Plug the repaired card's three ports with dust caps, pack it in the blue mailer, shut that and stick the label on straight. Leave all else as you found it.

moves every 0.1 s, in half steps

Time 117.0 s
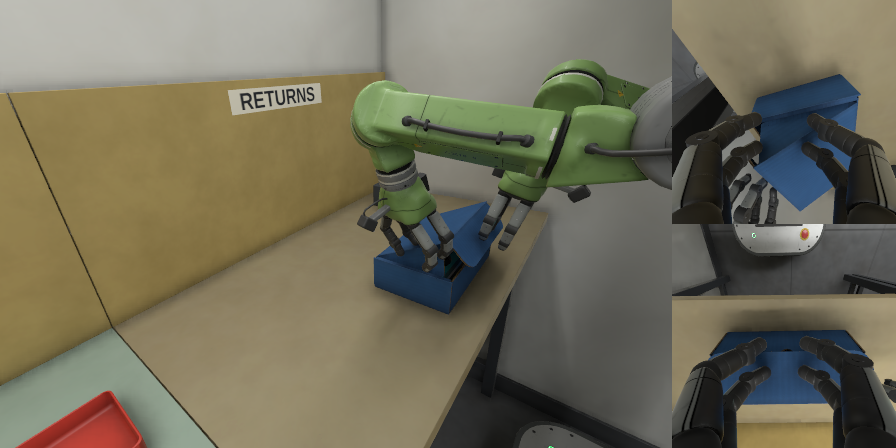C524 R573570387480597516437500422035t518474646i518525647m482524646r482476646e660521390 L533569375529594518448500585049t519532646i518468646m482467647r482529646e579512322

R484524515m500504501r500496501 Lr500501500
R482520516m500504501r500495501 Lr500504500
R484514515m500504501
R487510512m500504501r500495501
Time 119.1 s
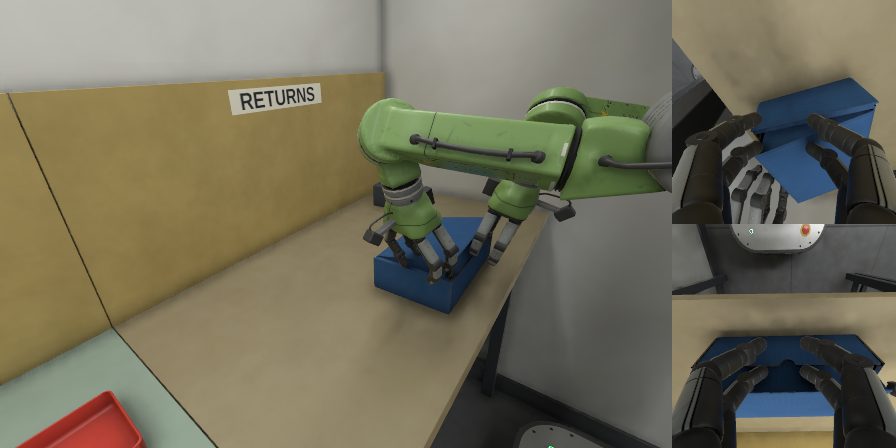C524 R571578389480597516437500422035t518474646i518525647m482526647r482472648e659522390 L535575374529594518447499585049t519532646i518468646m482467647r482534647e581514320

R514484489495500496500
R515474486491500492500
R506458491487500482500 Lr500497500
R498450497481500474500
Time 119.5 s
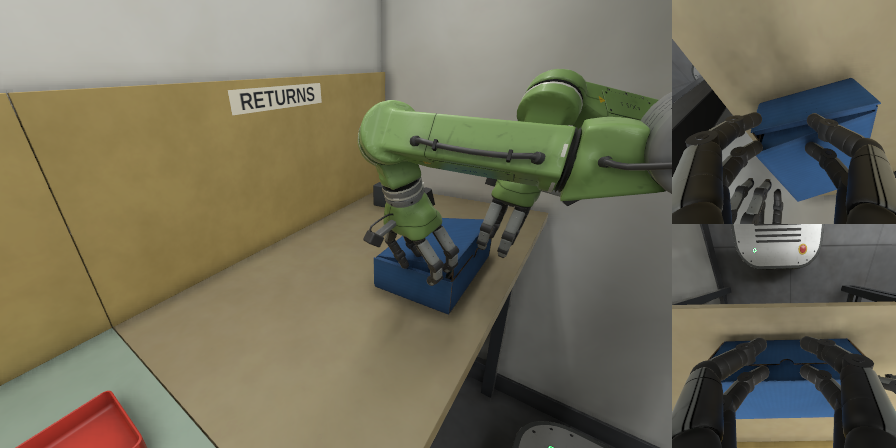C524 R573571387489599509437500422035t518474646i518526647m482526647r482474647e657521390 L535575374529594518447500585049t519532646i518468646m482467647r482534647e581514320

R492452499480500477500
R493462500484500482500
R496478501492500489500
hold
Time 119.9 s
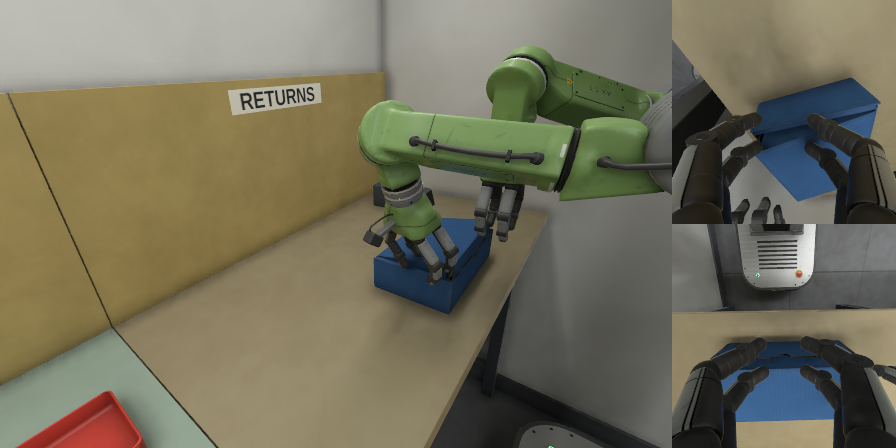C524 R571565387500600499437499422035t518474646i518526647m482526647r482474647e647519389 L535575374529594518448500585049t519532646i518468646m482467647r482533647e581514320

Lr500497499
hold
hold
hold
R492502509
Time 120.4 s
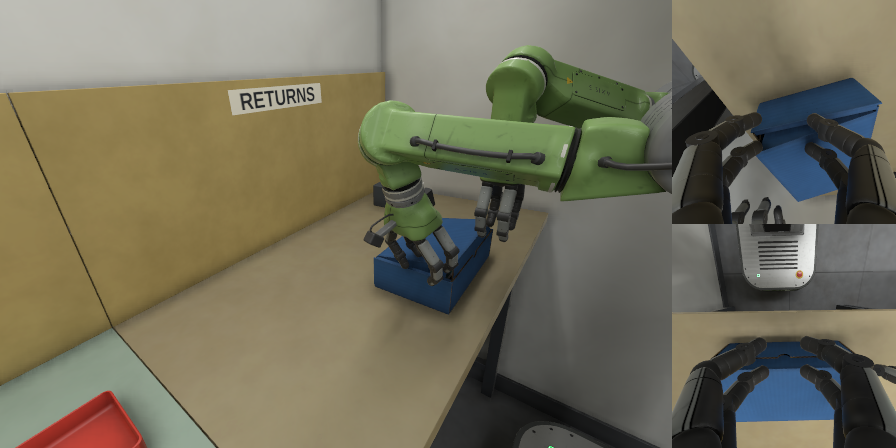C524 R572565387500600499437499422035t518474646i518526647m482526647r482474647e647518389 L535575374529594518448500585049t519532646i518468646m482467647r482533646e581514320

R477502520
R461504532 Lr500497500
R452506539503498500500
R457514535
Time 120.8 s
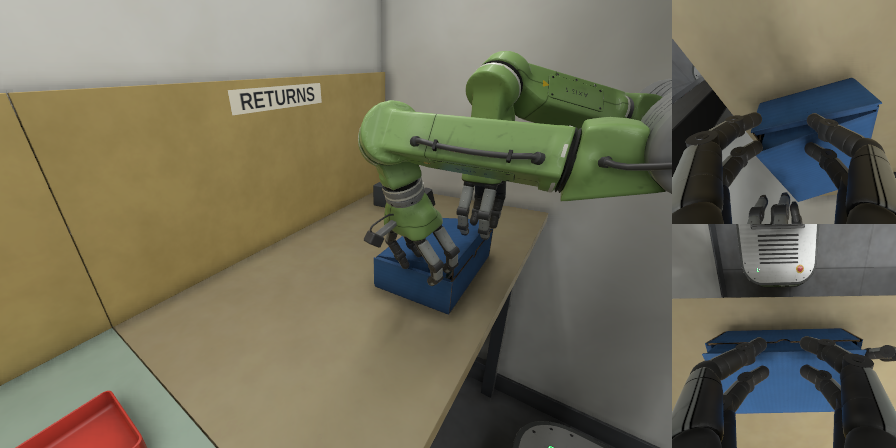C524 R564566393500600500437500422035t518474646i518526647m482526647r482474647e640518390 L535575374529594518448500585049t519532646i518468646m482467647r482533646e581514320

R469524526
R484532515
R495536506 L503500498
R501534502 L500492493
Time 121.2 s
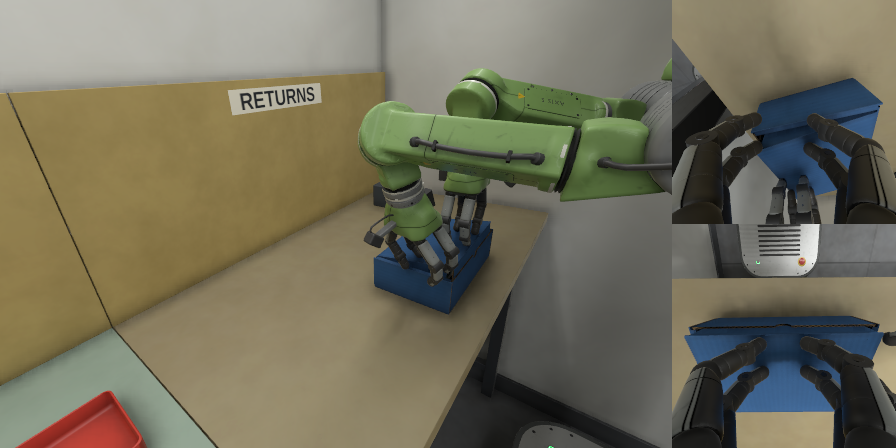C524 R559573396500600500438500422035t518474646i518525647m482526647r482474647e636519391 L535575374529594518448500585049t519532646i518468646m482467647r482531646e582514320

R503532500i500501500 L496476491r500501500
R503526500 L489462486r500502500
R503522500 L484452479
R501514502 L486456481
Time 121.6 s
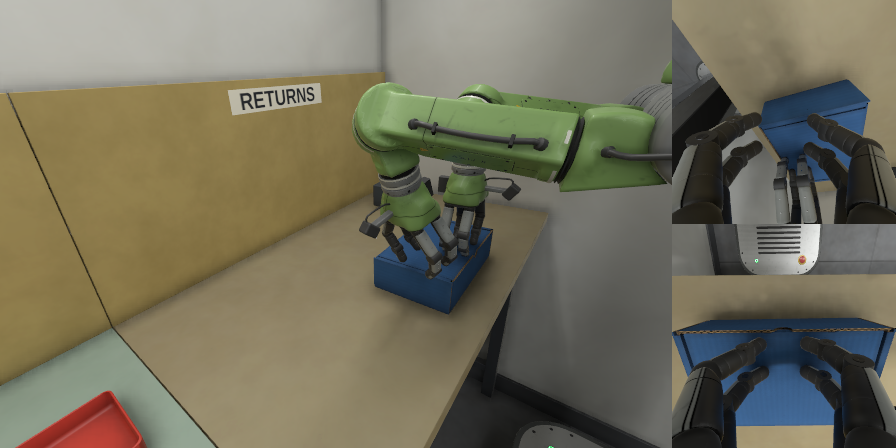C524 R559578396500600500438500422036t518474646i518526647m482526647r482474647e636520391 L533568371529594518448500585049t519532646i518468646m482467647r482532646e581512320

L490468487
R503508500 L495484494
L499494498
hold
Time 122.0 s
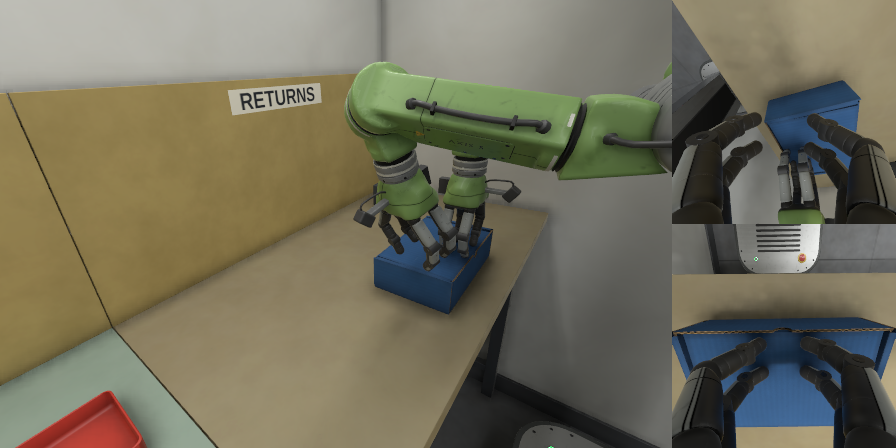C524 R559578396499600501438500422036t518474646i518526647m482526646r482474646e636520391 L531564369529594518448500585049t519532646i518468646m482467647r482532646e580510320

hold
R503498500 Lt500497500i500503500m500503500r500498500
R501486502500498497500 Lt500492500i500508500m500509500r500492500
R499474506507490500500 Lt500488500i500512500m500512500r500488500
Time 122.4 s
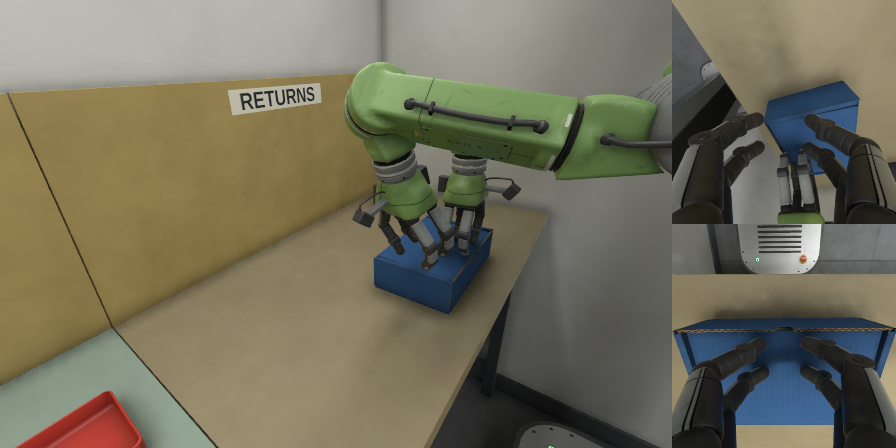C524 R559577397500600501439501421036t518474646i518526647m482526647r482474647e636520391 L531564369529594518448500585040t519528646i518472646m482472647r482529646e580510320

R498464511518476501500t500502500i500497500m500497500r500503500 Lt500488500i500512500m500513500r500489500
R499464518532458503500t500504500i500495500m500495500r500505500 L503498500501498502500t500489500i500511500m500511500r500489500
R498468524542444506500t500504500 L501498504501496504500t500489496i500516495m500517494r500484495
R496476528550436507500t500504499i500494498m500493498r500506498 L492500519501492512500t500499500i500501500m500502500r500499500
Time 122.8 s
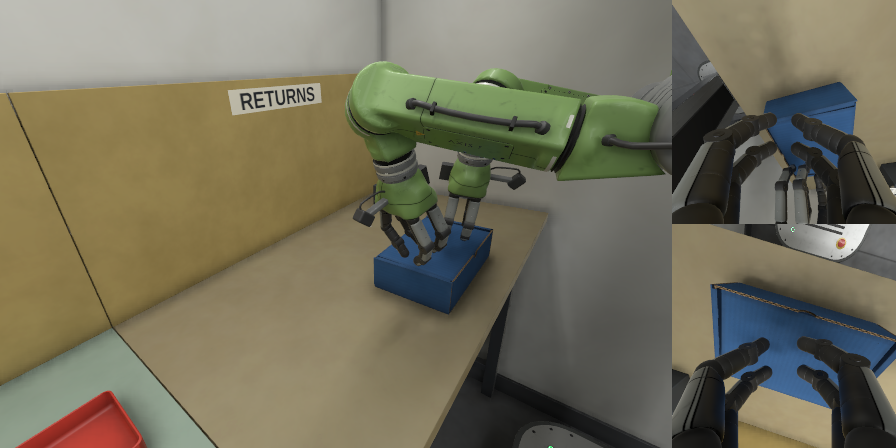C524 R558570402492597524467521408028t518478646i518522647m482522647r482478647e638519389 L531564370527595518446499584010t519513645i518487645m482488645r482513645e580510320

R494480535555430506500t500515495i500478492m500477491r500522492 L481500537503484520500t500499500i500501500m500502500r500499500
R494486542558428507500t500503500i500495499m500494499r500505499 L468500557501474532500t500486494i500519491m500519491r500481491
R497488545558428507500t500510497i500486495m500486495r500514495 L458500574503468540500t500500501i500499501m500499501r500501501
R497494550556426508500t500492503i500512504m500512504r500488504 L456498581503464543500t500494498i500510497m500510496r500491497
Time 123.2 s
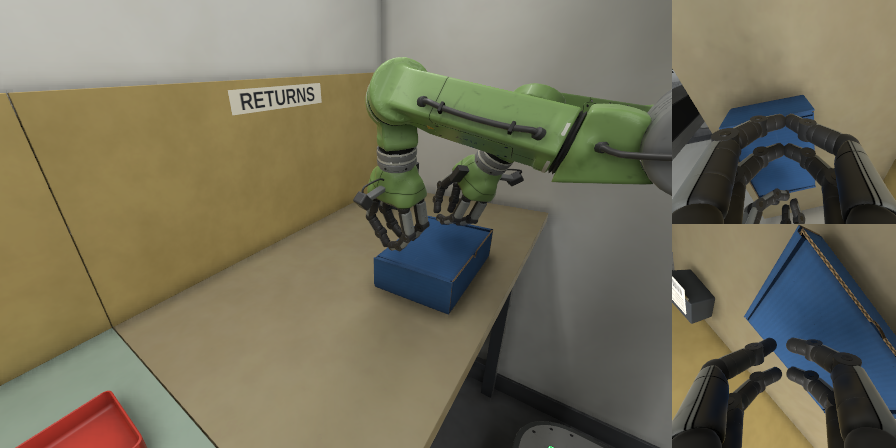C524 R555566411468580551512557419006t518487644i518509642m482508643r482491642e650521389 L522565382500598522433484573001t519509644i518493643m482493644r482508643e582514321

R498496554556428508500t500494502m500511503 L458498577501464542500t500508503i500491504m500491504r500508504
R500498553553432507500 L469498561500472533500t500505502
R501498547548438507500 L480500540500480523500i500492503
R502500536535452506500 L490500520501490512500
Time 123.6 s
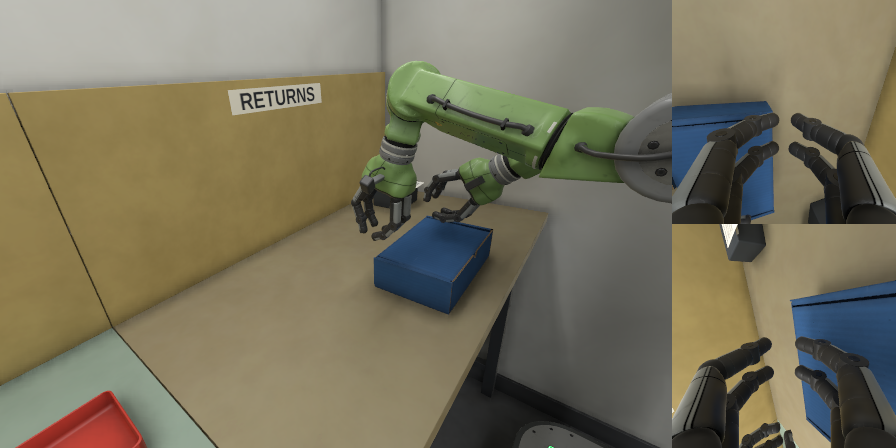C524 R554566422440559554540581457025t518479647i518521646m482520646r482479646e667522390 L515565394477595519426470560013t519515646i518486646m482486646r482514646e581516325

R501500524525468506500 L496500505501496504500
R501500512514484505500
Lm500499500
hold
